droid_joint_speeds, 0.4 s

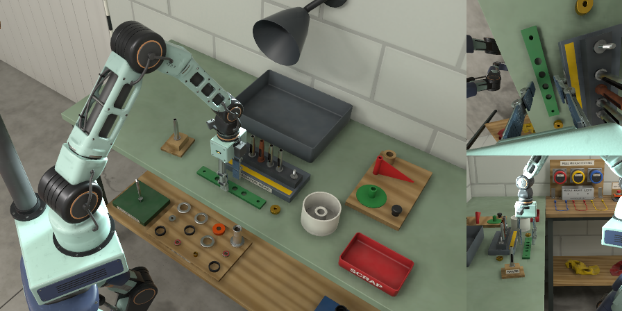R joints -22 36 -8 111 7 32 72, 478 116 843, 2 -2 -100, 88 47 1, 49. Torso joints 354. Base. Camera 45 -849 2025, 29 64 -71, 91 -42 -1

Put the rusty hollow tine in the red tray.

[-0.70, -0.42, -0.49, 0.00, -0.54, 0.39, 0.65, 0.74, 0.000, 0.000, 0.000, 0.000]
